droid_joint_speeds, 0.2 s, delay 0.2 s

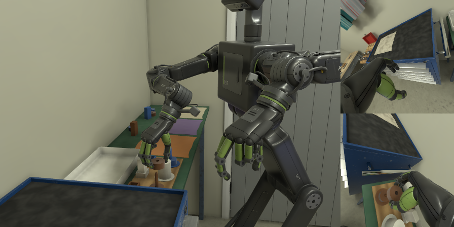R joints 78 -7 -92 87 42 -80 78, 438 183 115, 0 0 -100, 94 34 0, 41, tips 15 17 124, 24 72 125, 6 73 125, -10 43 56, -22 42 51. L joints 66 116 -66 116 91 -51 15, 331 528 237, 1 0 -100, -99 -17 -1, 64, tips 15 -7 125, 24 -86 125, 6 -86 125, -10 -40 66, -22 -39 60. Torso joints 478. Base. Camera 620 1065 532, -24 -93 -28, -97 26 -2

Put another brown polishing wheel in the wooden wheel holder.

[-0.03, -0.03, -0.02, -0.08, -0.02, 0.05, -0.03, 0.73, 0.000, 0.000, 0.000, 0.000, 0.000, 0.000, 0.000, 0.000, 0.000, 0.000, 0.000, 0.000, 0.000, 0.000, 0.000, 0.00, 0.00, 0.00, 0.01, 0.00, 0.00, 0.01, 0.33, 0.000, 0.000, 0.000, 0.000, 0.000, 0.000, 0.000, 0.000, 0.000, 0.000, 0.000, 0.000, 0.000, 0.000, 0.000, 0.000, 0.000, 0.000, 0.00]
